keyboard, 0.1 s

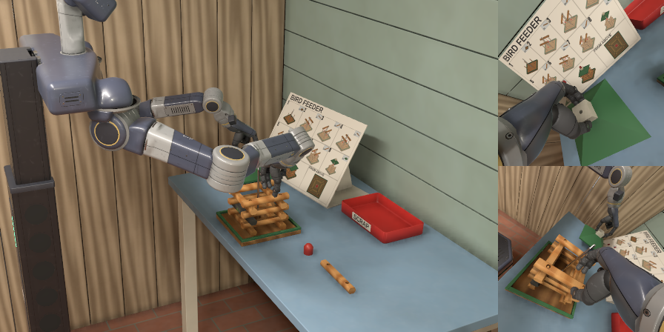R 75 874 1832, -4 100 9, -41 -9 91, 37, tips 15 21 124, 24 72 125, 7 73 125, -10 40 66, -21 39 60. L -4 905 2165, -1 100 0, -91 -1 -41, 35, tips 16 -21 124, 24 -71 125, 7 -71 125, -10 -43 56, -22 -42 51. Base. Camera 1021, 0 40 92, 100 -1 0

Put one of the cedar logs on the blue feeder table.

R> w1 x1 L> a1 f12 w3 x15
